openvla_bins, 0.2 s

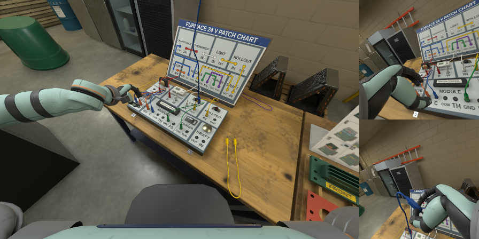R 97 -307 223, -77 -7 64, 49 -70 51, 3, tips 15 27 90, 16 47 92, 6 37 53. L -175 -81 507, 35 40 85, 6 89 -44, 36, tips 13 -15 104, 20 -64 105, 6 -64 105. Base. Head 0 49. Camera 572, 0 -58 -81

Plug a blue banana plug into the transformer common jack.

106 119 122 128 128 128 0 128 128 128 128 128 128 128 128 128 128 128 128 128 128 128 114 128 128 128 128 128 128 128 128 128 128 128 128 128 128
